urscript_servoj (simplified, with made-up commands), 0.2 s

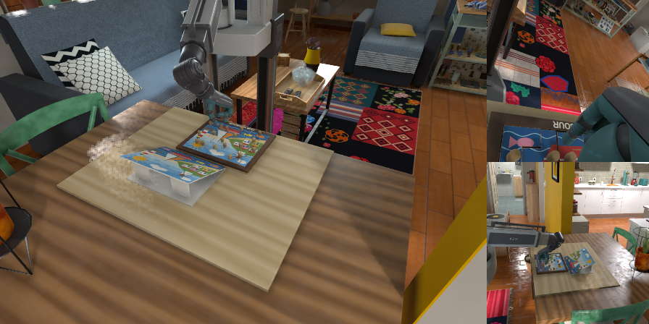R joints -19 75 53 28 -96 -126, 453 206 61, 1 -3 -100, -80 61 -3, 8, tips 15 30 121, 15 69 123, 6 36 87, -9 31 78, -19 32 70. Torso joints 702. Base. Camera 1255 635 596, -72 -30 -63, -39 92 0
servoj([-0.3266, 1.3115, 0.053, 0.4838, -1.6779, -2.1963])
rq_move(234)
set_thumb([0.015, 0.030, 0.121])
set_index([0.015, 0.069, 0.123])
set_middle([0.006, 0.036, 0.087])
set_ring([-0.009, 0.031, 0.078])
set_little([-0.019, 0.032, 0.070])
set_torso([0.702])
set_base([0.000, 0.000, 0.0000])

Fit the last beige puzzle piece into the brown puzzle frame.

servoj([-0.3281, 1.3624, 0.046, 0.4874, -1.7224, -2.1713])
rq_move(236)
set_thumb([0.015, 0.030, 0.122])
set_index([0.015, 0.066, 0.123])
set_ring([-0.008, 0.031, 0.078])
set_little([-0.018, 0.032, 0.071])
